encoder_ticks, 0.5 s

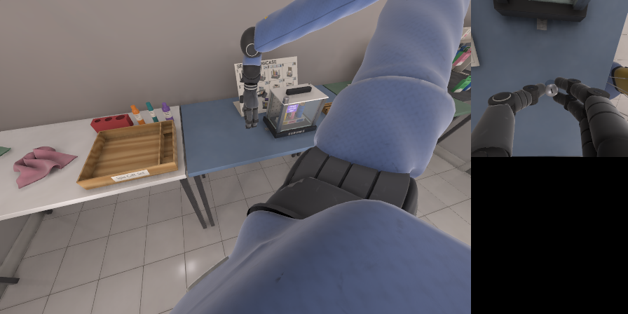R joints -12 119 -5 120 -61 17 -23, 528 -610 89, -3 2 -100, -86 51 3, 13, tips 0 -18 175, 15 18 177, -15 18 177. Torso joints 640. Base. Head -47 48. Camera 108 -66 593, 45 -48 -75, -73 -69 0
1906,3405,1996,3410,1357,2244,1782,13,0,-18,175,15,18,177,-15,18,177,640,0,0,2048,1517,2598

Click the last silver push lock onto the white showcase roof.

2040,3460,1942,3362,1288,2363,1694,0,0,0,167,15,3,171,-15,4,172,640,0,0,2048,1517,2598
